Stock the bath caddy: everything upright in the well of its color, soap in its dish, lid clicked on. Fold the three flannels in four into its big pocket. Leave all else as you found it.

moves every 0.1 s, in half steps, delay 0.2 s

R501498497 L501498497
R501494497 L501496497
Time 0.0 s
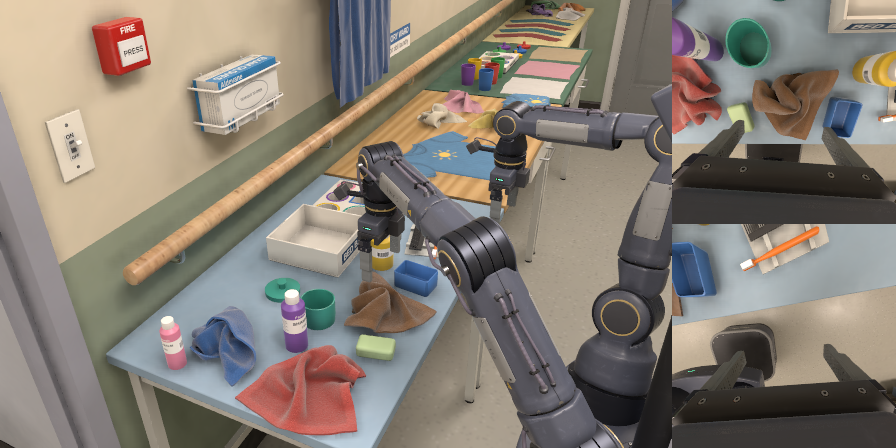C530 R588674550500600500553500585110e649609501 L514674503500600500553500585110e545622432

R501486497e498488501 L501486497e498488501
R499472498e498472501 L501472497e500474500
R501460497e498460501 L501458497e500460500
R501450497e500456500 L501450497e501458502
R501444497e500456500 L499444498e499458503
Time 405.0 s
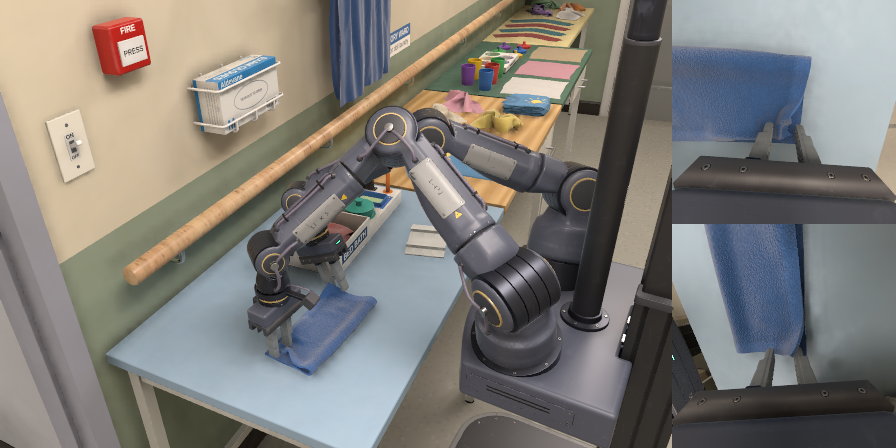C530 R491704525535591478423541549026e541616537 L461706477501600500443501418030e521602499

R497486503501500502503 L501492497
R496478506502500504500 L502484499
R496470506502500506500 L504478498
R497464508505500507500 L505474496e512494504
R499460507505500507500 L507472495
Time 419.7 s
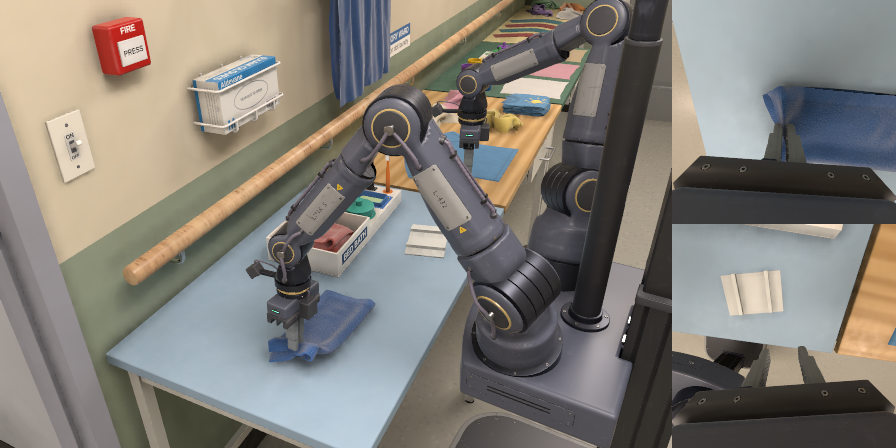C530 R575665593500600500524500597039e632568555 L470699474494599492552510585005e522580468

L511466517484500509500
L515470520485500511500
L516472524485500511500
L520472527485500511500
L520474527484500509500
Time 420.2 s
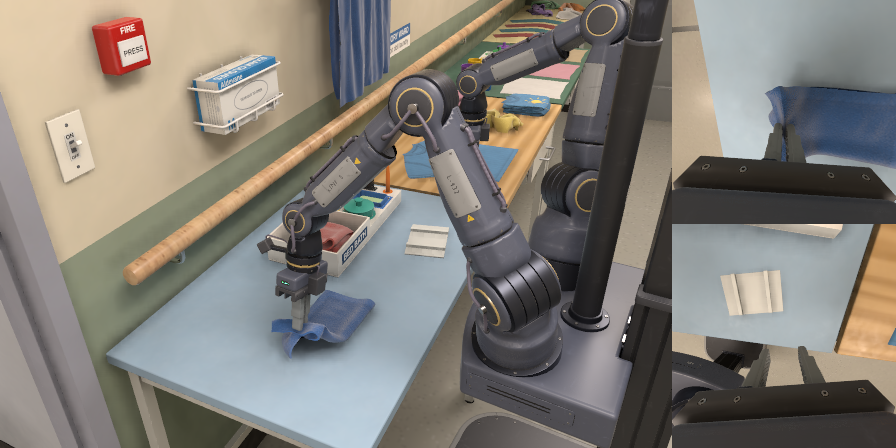C530 R575665593500600500524500597039e632568555 L473691479487597480551524583005e534577477

L515480522486500508500
L511486515490500506500
L507492508
L503496503496500502500
hold
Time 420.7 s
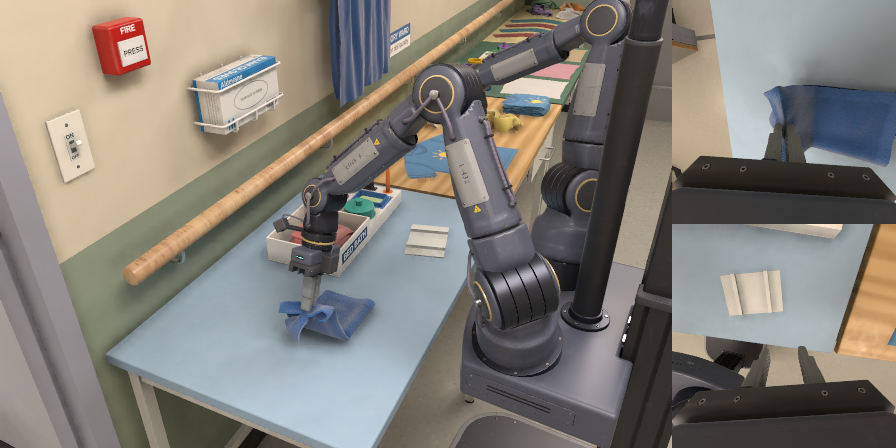C530 R575665593500600500524500597039e632568555 L476686485480593469549537579005e542577484

hold
hold
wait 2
L505498502497500503500
L507498508495500504500
L511500515492500506500
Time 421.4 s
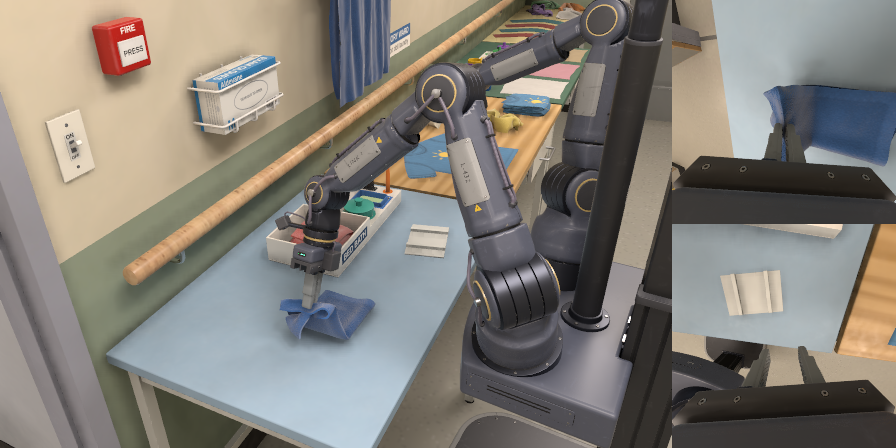C530 R575665593500600500524500597039e632568555 L477685485480593468549538579005e543578485

L515500522488500507500
L521500530484500509500
L523500534483500511500
L525504535481500512500
L525506535483500511500
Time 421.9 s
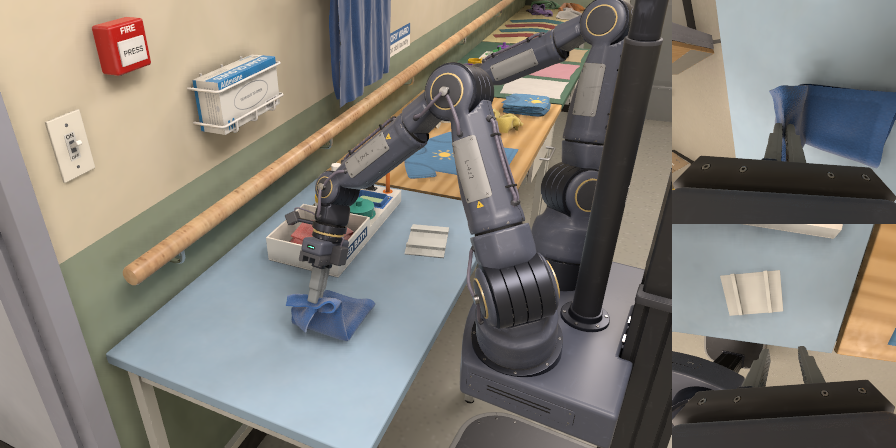C530 R575665593500600500524500597039e632568555 L480685491475588459546548575005e550582495

L524512533482500509500
L523518534482500509500
L522522532485500511500
L522524532485500511500
L521524530485500511500
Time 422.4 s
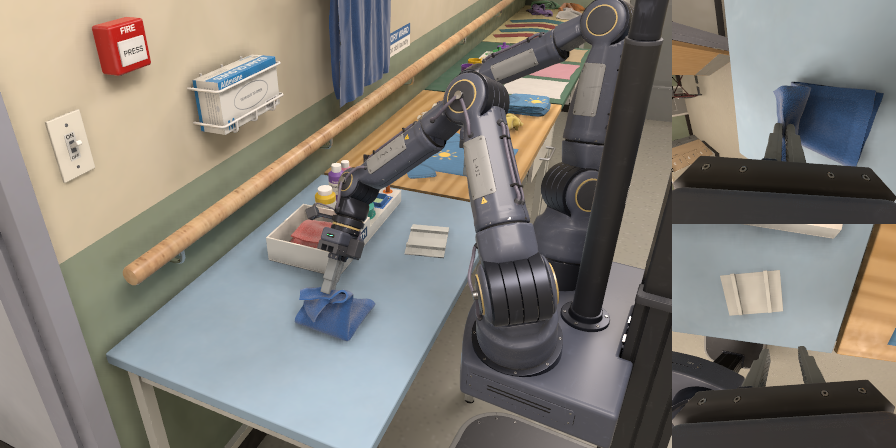C530 R575665593500600500524500597039e632568555 L486689501467577446541563566005e560592508

L518524529484500509500
L517524525486500508500
L515524522487500510500
L515524520487500510500
L514520518488500507500
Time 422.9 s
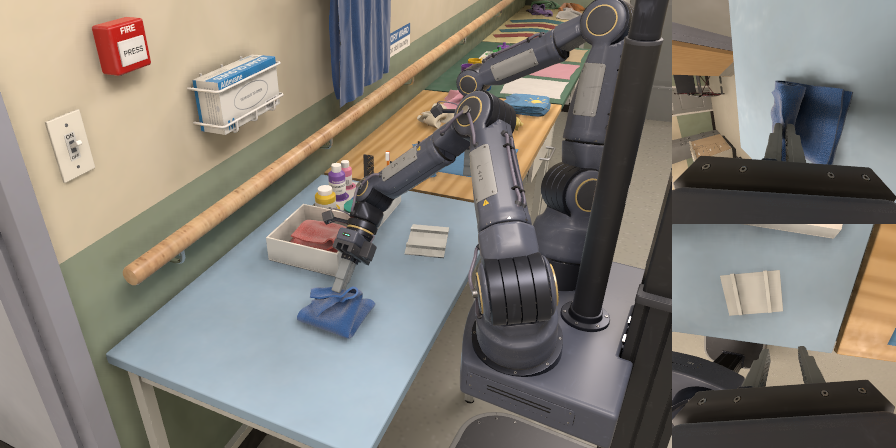C530 R575665593500600500524500597039e632568555 L491695509461567437535575557005e566605518

L510516513492500506500
L507510508495500504500
L503506503496500502500
hold
hold
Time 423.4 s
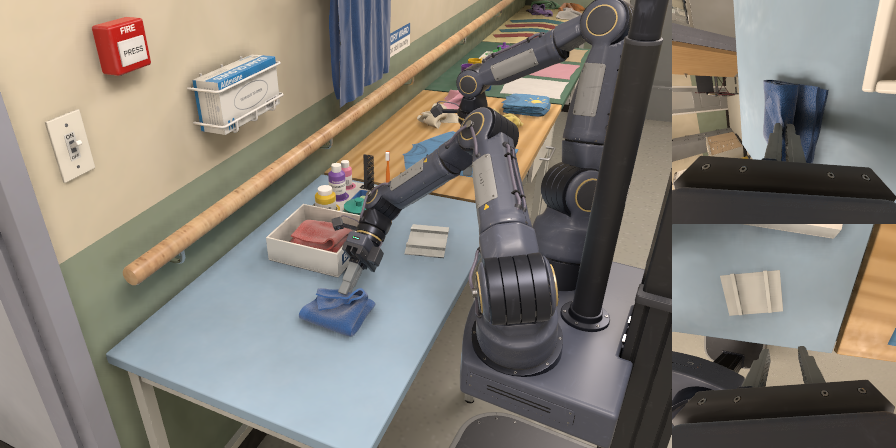C530 R575665593500600500524500597039e632568555 L494700513457559432531581550005e568613522

hold
hold
hold
L499498498
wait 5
L501498497500500500510
L501496497500500500503
L502496499501500502508
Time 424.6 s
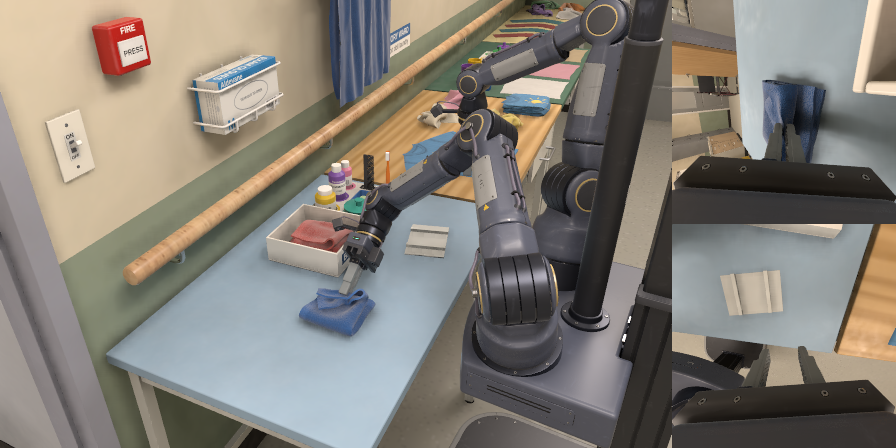C530 R575665593500600500524500597039e632568555 L494700513458559431531581550005e568613522

L500496500
L502496499500500500504
hold
L502496499500500500506
hold
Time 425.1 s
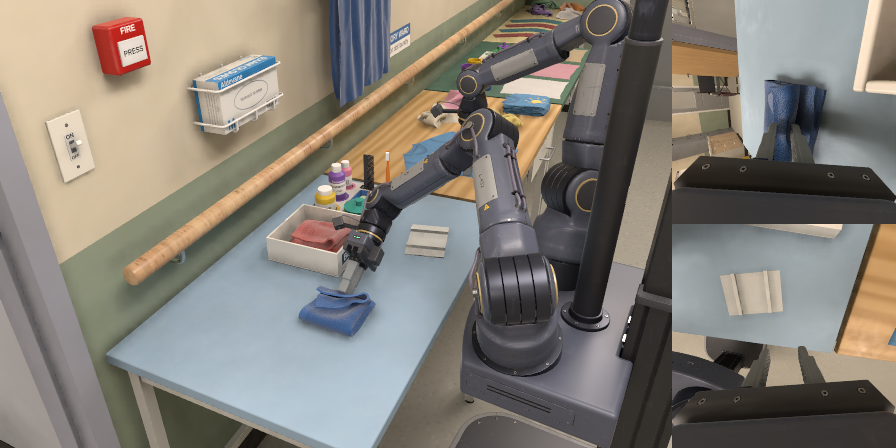C530 R575665593500600500524500597039e632568555 L494699513457559431531581550019e568613522

L500496500500500500503
L502494499
L503494503
L507492508
L510490513
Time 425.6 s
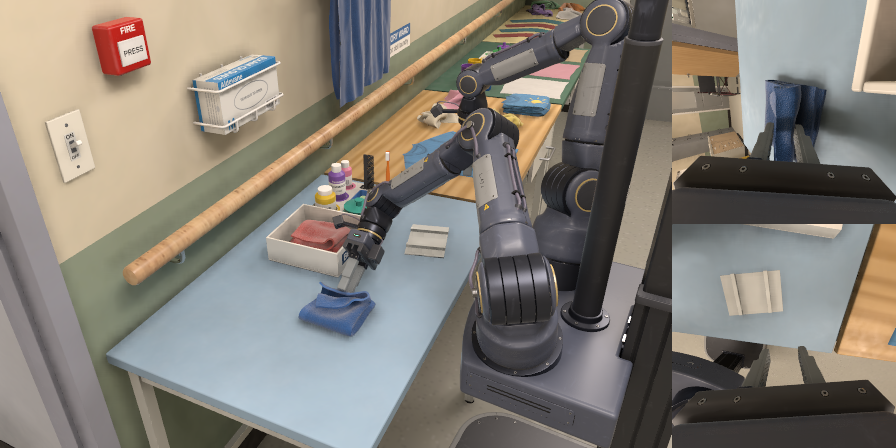C530 R575665593500600500524500597039e632568555 L494698514457559431531581550028e569612521

L513486516
L514486518
L515484522e515502500
L515482520502500499500e514498498
L513480516504500498500e508488494
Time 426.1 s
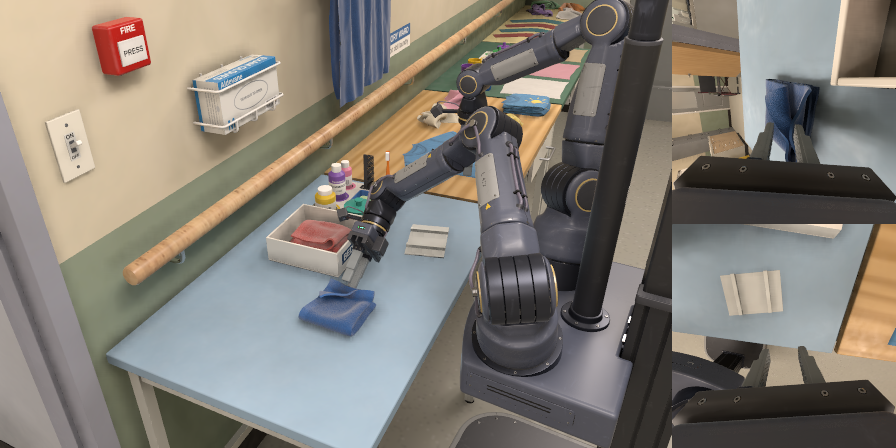C530 R575665593500600500524500597039e632568555 L497695519457559431531581550028e571612521

L508476510509500496500
L506472504512500493500
L503464497517500489500
L499462492521500487500
L497462486524500486500
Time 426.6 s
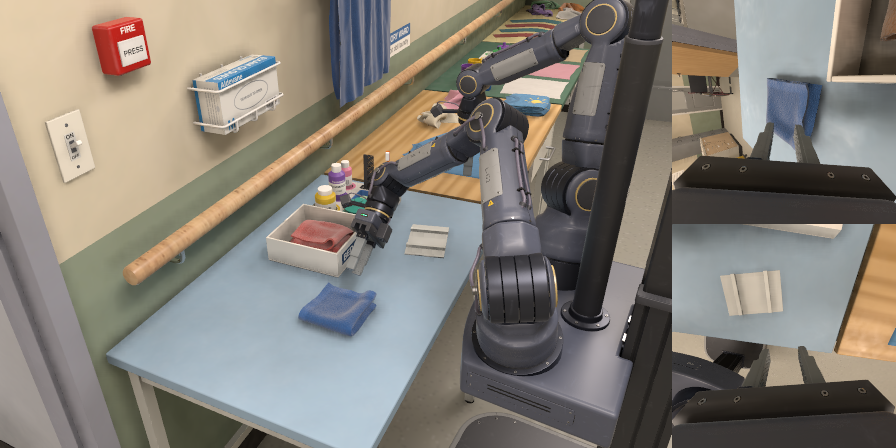C530 R575665593500600500524500597039e632568555 L500688522460566437535575556028e571604517

L493466483524500486500
L491472478524500484500
L487474473525500483500
L486478471526500485500
L485480469526500485500
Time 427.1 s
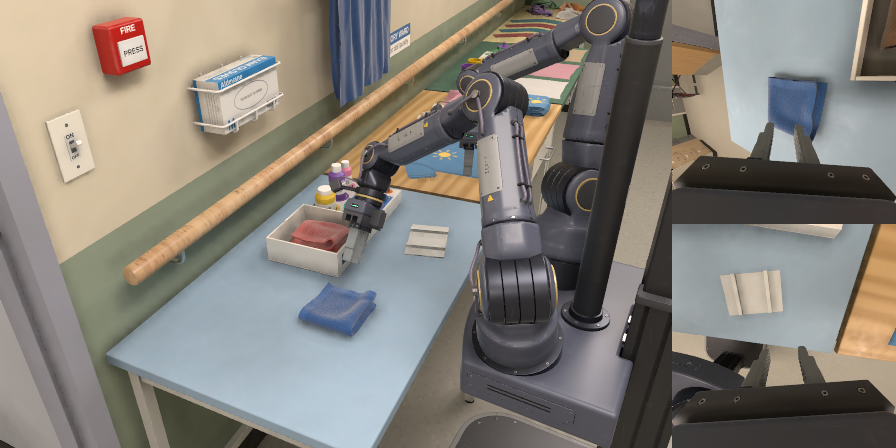C530 R575665593500600500524500597039e632568555 L497680517471583453544555571028e564587503

L485482469526500485500
L485482469525500483500
L489484472523500486503
L491486478517500489500
L495490487512500493500
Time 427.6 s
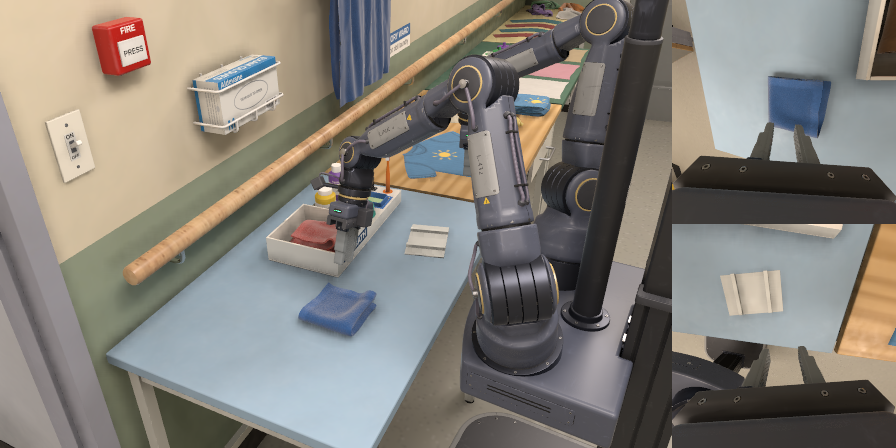C530 R575665593500600500524500597039e632568555 L494676510483595474550531581028e554575486

L497494493507500495500
L500496496
hold
hold
hold
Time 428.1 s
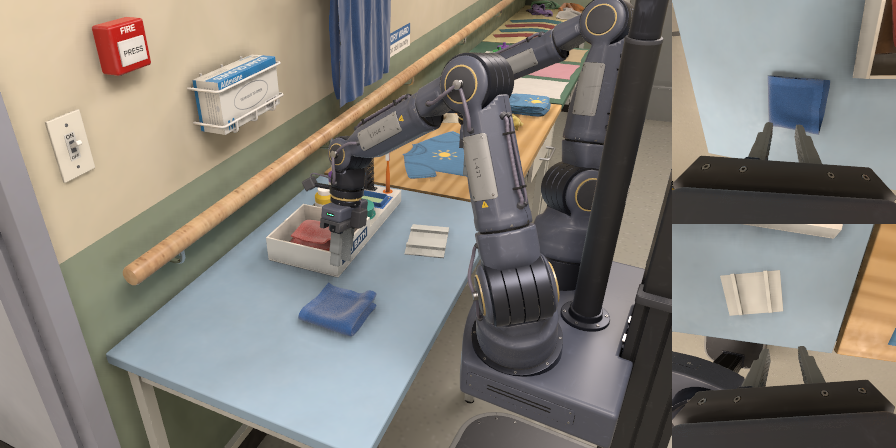C530 R575665593500600500524500597039e632568555 L493674508487597479552524582031e552573481

L497496488502500499500
R500498496 L492494475504500498505
R493498488502502499500 L486490454506500498500
R484500481 L479486439506500498510
R469502465502502499500 L473482423507500497500
R454504452502504499500 L471482413508500494505e483484431
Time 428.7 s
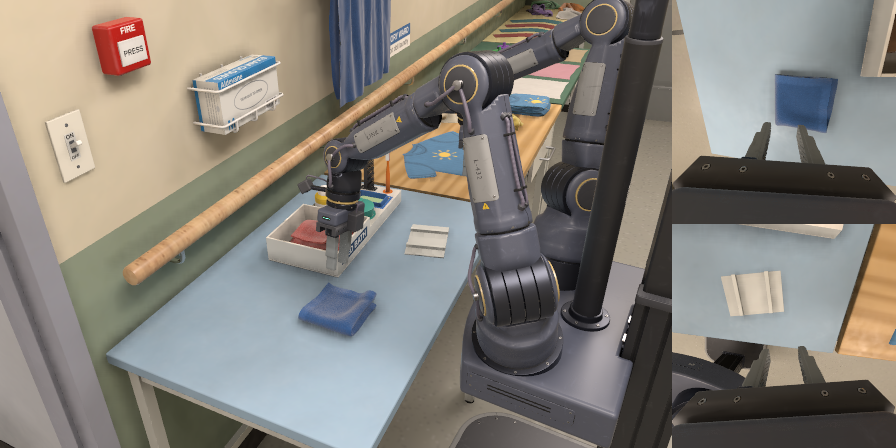C530 R573665591500600500525500597039e631568554 L490673500488598482552521583041e550570474

R441504440502506499500e453492480 L468480407508498494500
R433506432503508501500 L468478407508498494506
R430504429503508501500 L470478406508500494500
R429506427502508499500 L472480406508500494505
R430506429502506499500 L476480408507500495500
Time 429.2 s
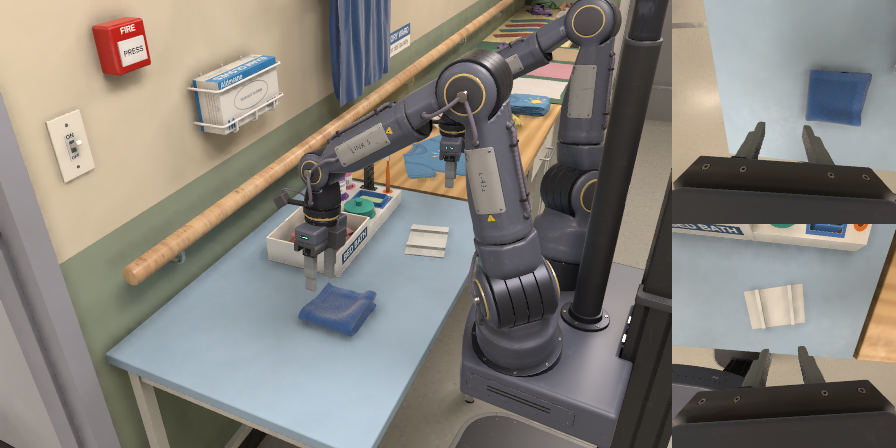C530 R558666576501600502530498595039e619566550 L482668477494599490552512584052e545567455

R429506427504506498500 L478478405505500496506
R432506428503506501500 L487480406506500498500
R432506428503506501500 L492480402506500498505
R433506430503508501500e434510449 L497480402
R430506429502508499500 L497480402501500497506
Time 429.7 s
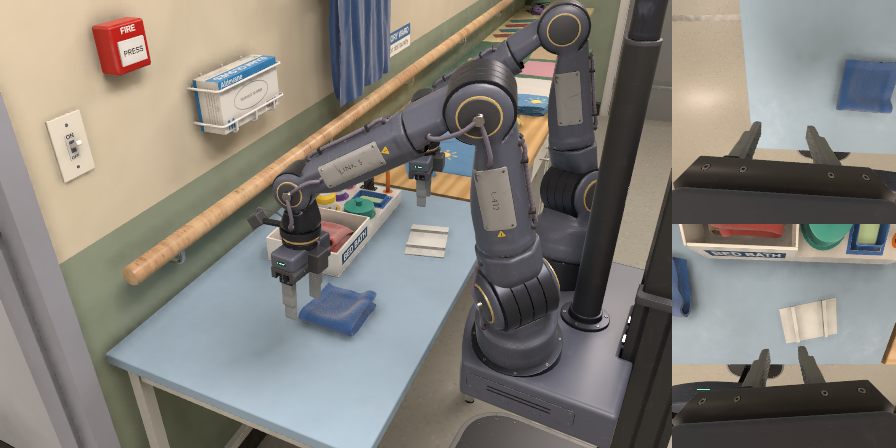C530 R540668558502600505536495593039e602566540 L477663453497600497553504585068e545567437

R432510428502506499500 L499480401503500497500
R433514430502506499500 L499480403504500498504
R437520431503506501500 L499482412502500499500
R437524431504506500500 L499484425502500499500
R440530432504504498500 L499488444
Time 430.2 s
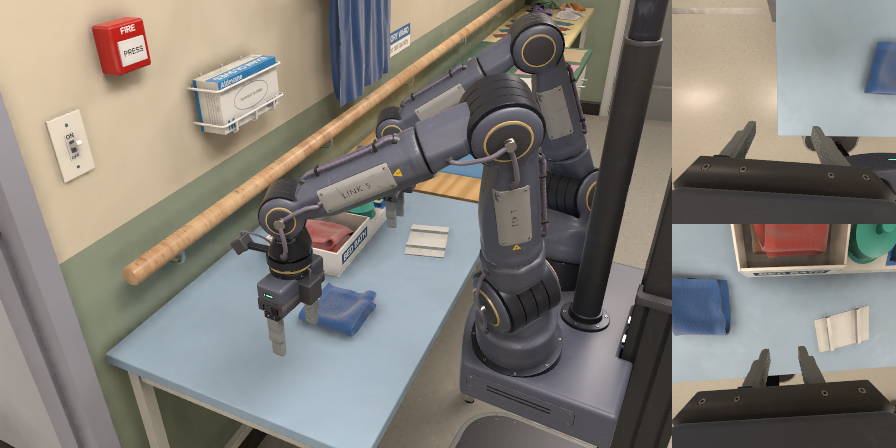C530 R521672539504600507541492591039e585571526 L476658428499600499553501585078e548568425

R439532430504504498500 L501490461
R442532433504504498500 L503494481499500498500
R442532431504504498500 L504496494499500498503
R440534432502504499500e446556448 L503498501
R440532432503504501500
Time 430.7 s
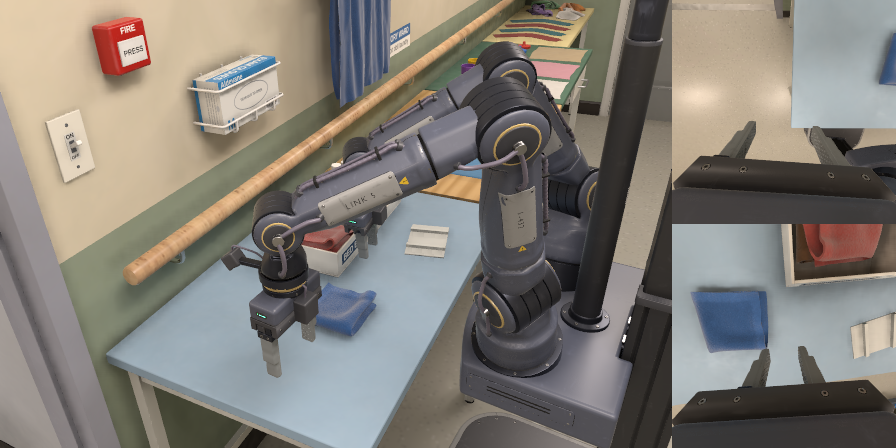C530 R505680521507599511545487588039e569582513 L475656418500600500553500585078e548568425

R442532431504504500500 L503498501
R442532433504506498500
R447530439504506498500
R455524449
R470518463503502501500
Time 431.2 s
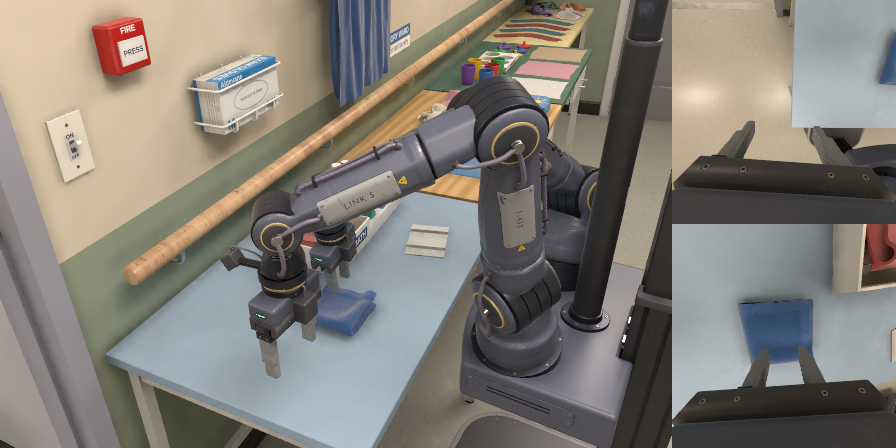C530 R489689504509599515548483586039e556600502 L475656418500600500553500585081e548568425

R481510475
R491504489
hold
hold
hold
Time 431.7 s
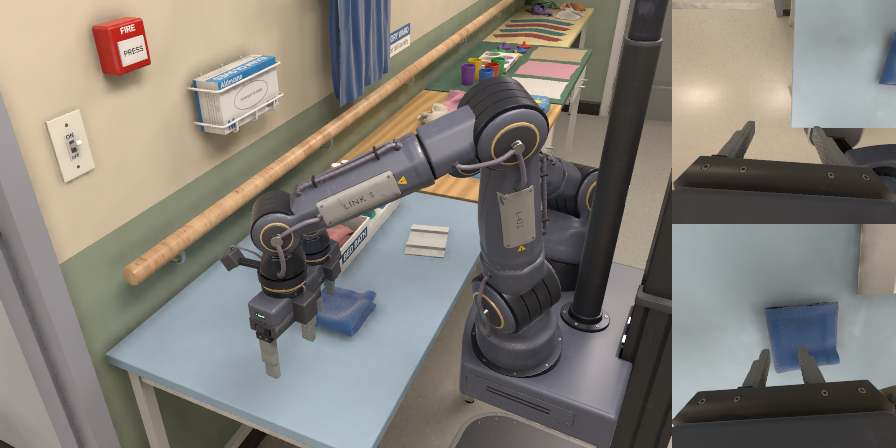C530 R484692498509598516549482585039e552607500 L475656419500600500553500585081e548568425

hold
hold
R503498503 L506498504
hold
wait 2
R502504499
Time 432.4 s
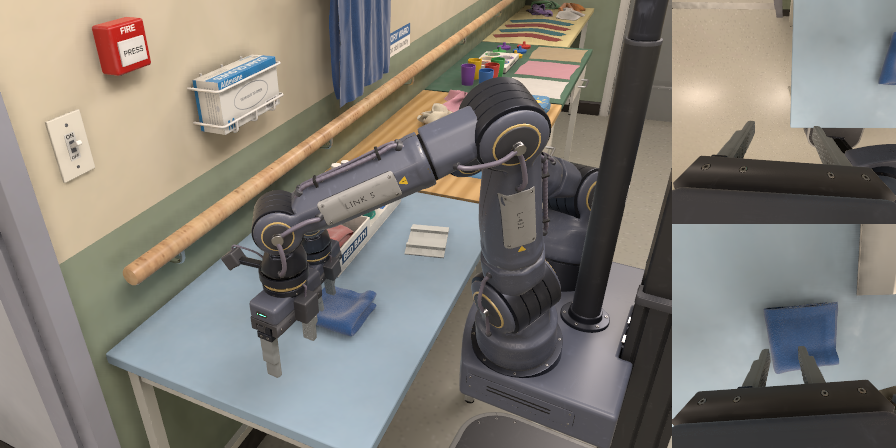C530 R484692498509598516549482585039e552607500 L476656419500600500553500585081e548568424

R502512499
R504524498500498500500
R504534498
R504538498498498501500
R502538499498498501500
R504534500
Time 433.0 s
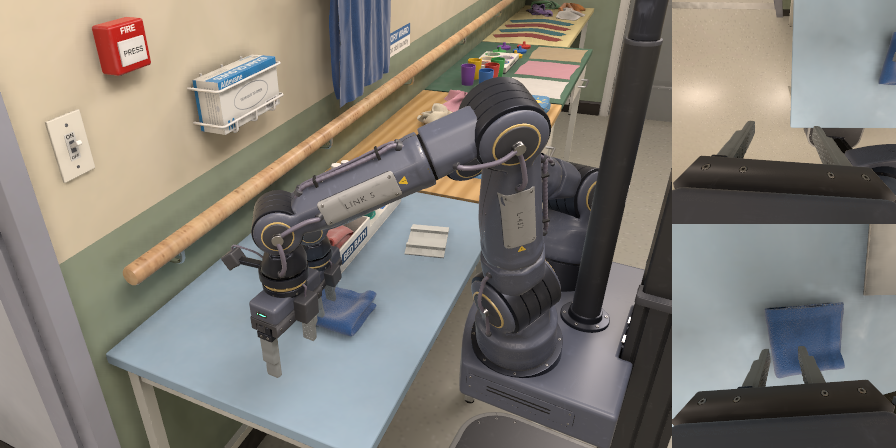C530 R484698498509598516548482586039e551610499 L476656419500600500553500585081e548568424

R503528501
R503522501
R502516499
R502508499
R503504501
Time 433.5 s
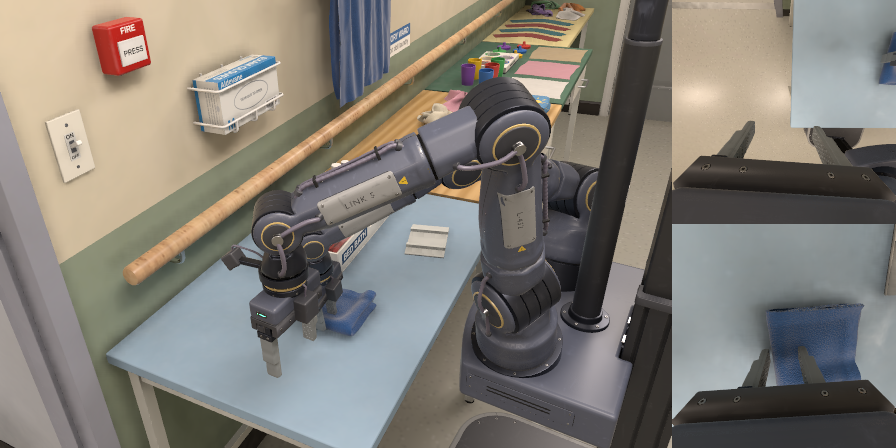C530 R484706497509598515548483586039e549613499 L476656419500600500553500585081e548568424

R503502501
hold
hold
R503502501500500500497
hold
hold
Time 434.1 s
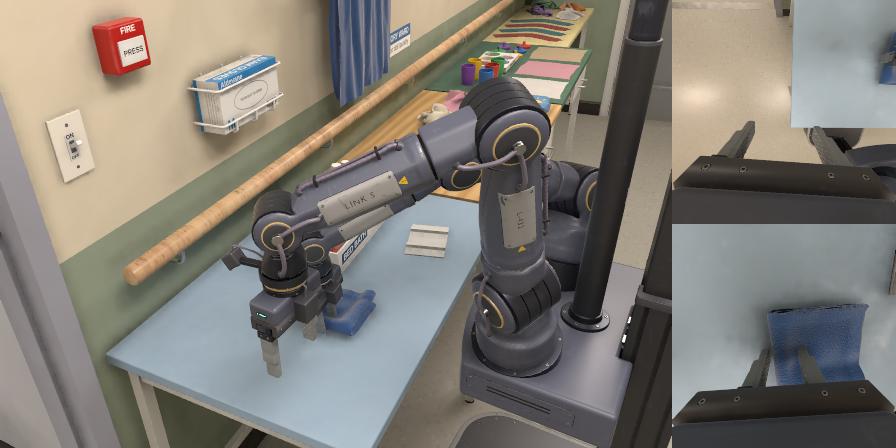C530 R484706497509598515548482586039e549614499 L476656419500600500553500585081e548568424

hold
R503500501498500501495
hold
R502502499498500501496
hold
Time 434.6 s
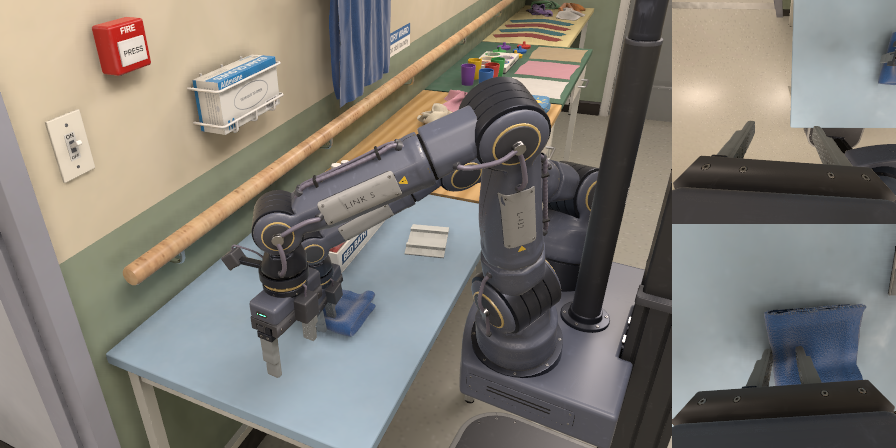C530 R484706498509598515548482586032e549613499 L476656419500600500553500585081e548568424

hold
hold
R502502499500500500495
hold
hold
hold
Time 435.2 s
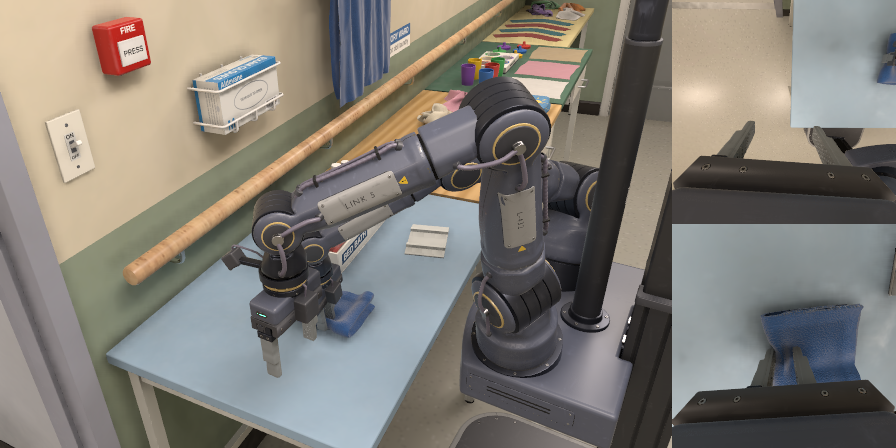C530 R484706497509598516548482586024e549614499 L476656419500600500553500585081e548568424

R504502500498500501496
hold
R502502499498500501497
hold
R504504498500500500497
hold
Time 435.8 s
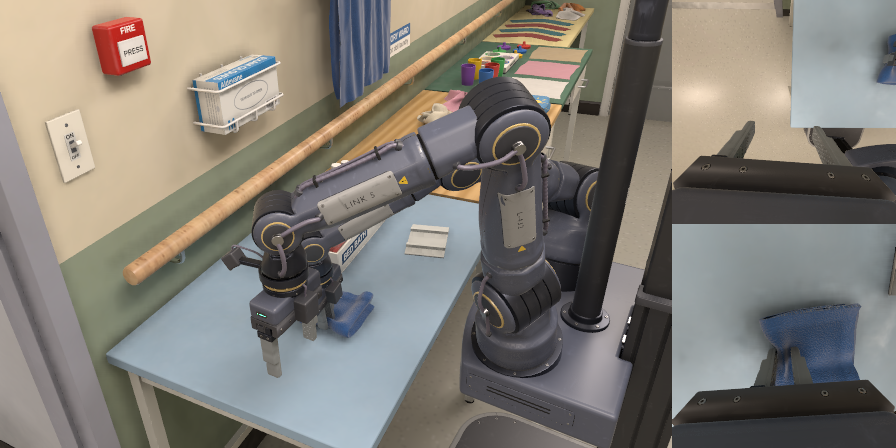C530 R484706497509598515548483586019e549613499 L476656419500600500553500585081e548568424

hold
hold
R504504500498500501495
hold
hold
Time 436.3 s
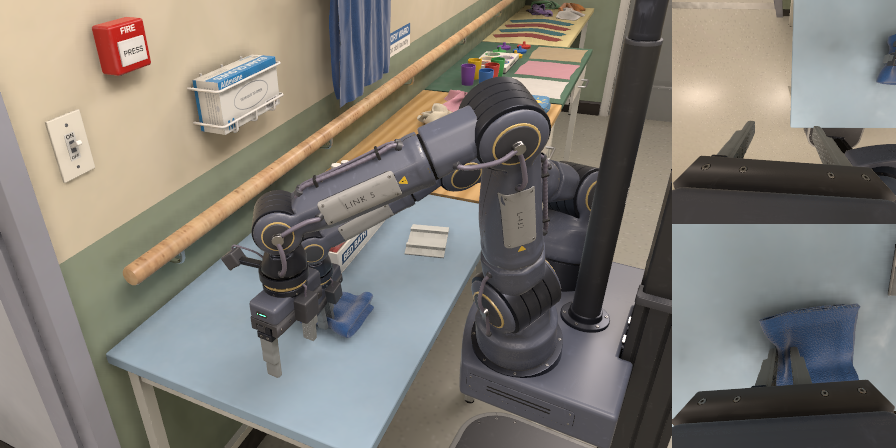C530 R484706498508598515548482586014e549613499 L476656419500600500553500585081e548568424

hold
R502504499499500498495
hold
hold
hold
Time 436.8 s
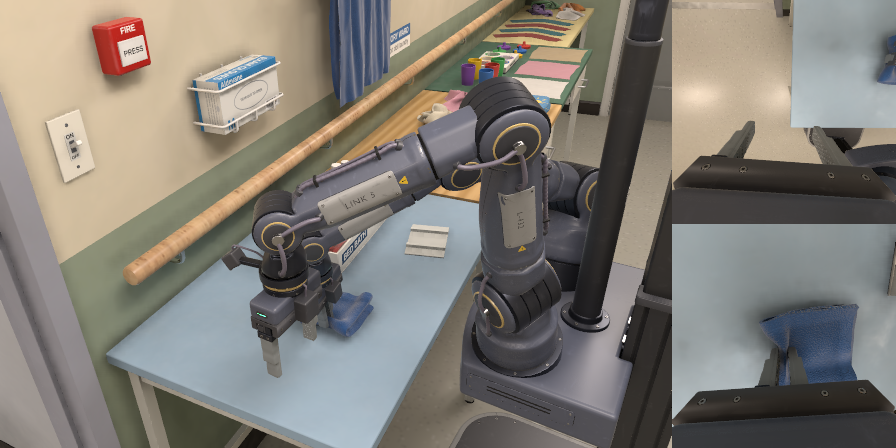C530 R484706498509598515548482586012e549614499 L476656419500600500553500585081e548568424

R504504500499500503495
hold
R504506498500500500500
hold
R502506499500500500495
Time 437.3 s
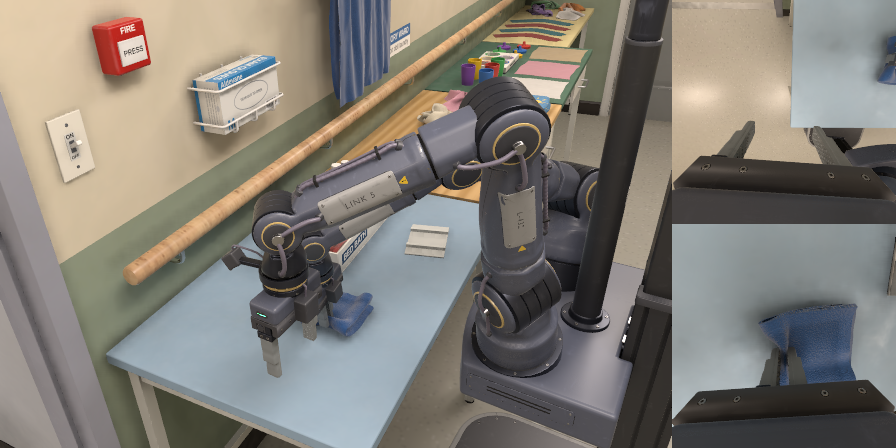C530 R484706498508598515548483586010e549613499 L476656419500600500553500585081e548568424

hold
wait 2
R504504500
R504500500
R504494500
R503488501
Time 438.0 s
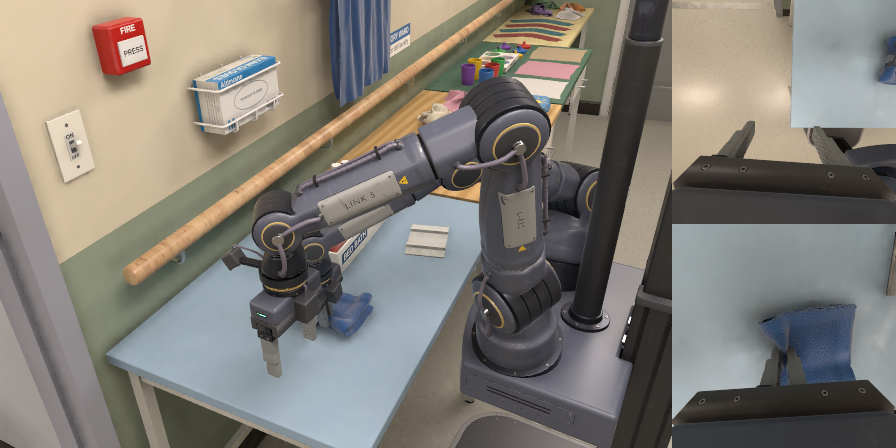C530 R484705498508598516548482586009e549613499 L476656419500600500553500585081e548568424

R503480503
R506472504
R507462508
R508454510
R510450513
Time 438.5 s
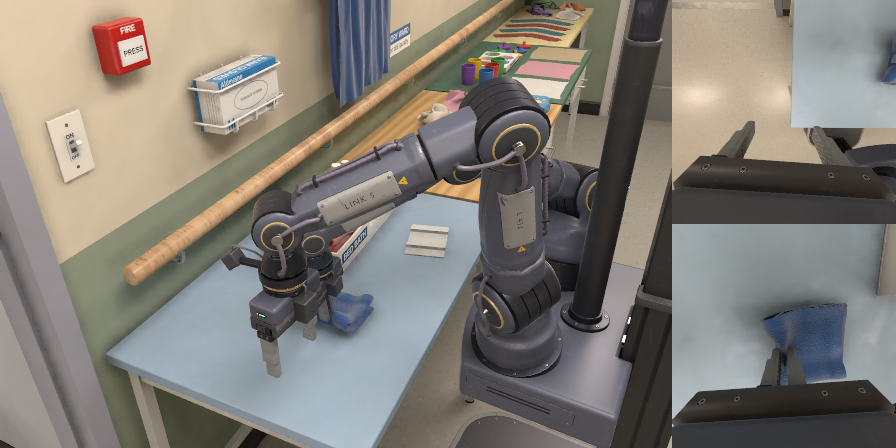C530 R485700498508598515548483586008e551609500 L475656419500600500553500585081e548568424

R511448515
R511444517
R514442518
R513440521e518470508
R512442525e517472510
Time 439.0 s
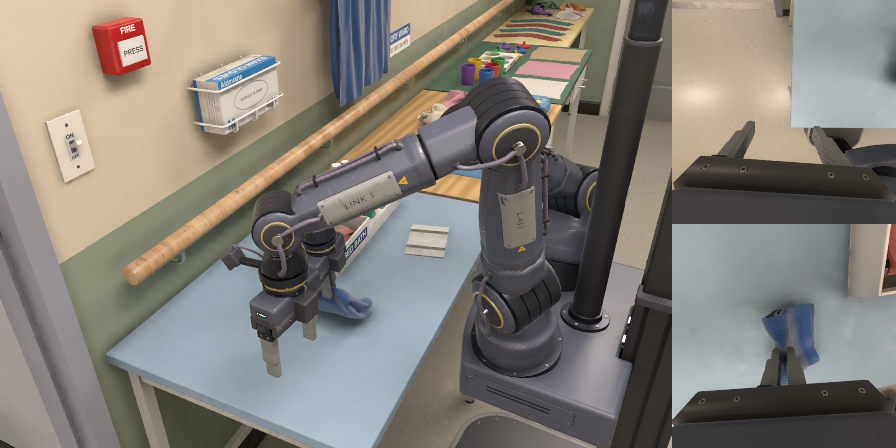C530 R487686502508599515548483586008e555600503 L476656419500600500553500585081e548568424

R511442532e515474515
R509444537e513476521
R505446543e510478524
R503450550501498497500e506482526
R502450558
